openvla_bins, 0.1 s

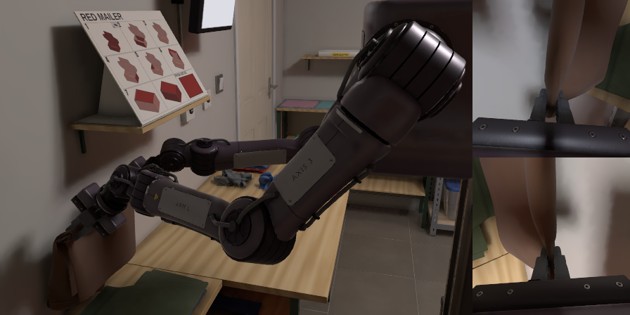R -302 110 1158, -71 56 43, -63 -77 -5, 7. L -366 169 986, -71 56 43, 63 77 5, 13. Base. Camera 1512, -2 -95 -32

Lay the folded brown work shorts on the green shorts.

126 132 130 128 128 128 10 126 132 130 128 128 128 18 128 128 128
